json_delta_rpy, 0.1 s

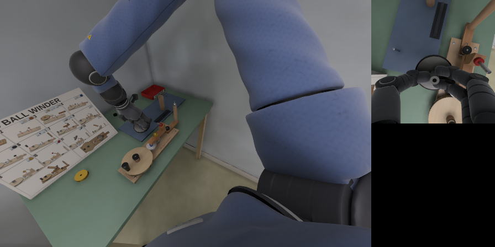R 649 -37 109, 22 -21 -95, -73 -68 -2, 5, tips 0 -16 158, 15 13 160, -15 10 160. Base. Camera 129 -40 578, 63 -32 -70, -45 -89 0

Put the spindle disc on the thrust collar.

{"arm": {"position": {"x": -11.4, "y": -4.1, "z": 7.5}, "rotation": {"roll": -1.8, "pitch": -2.1, "yaw": -1.8}, "grip": 0.00}}
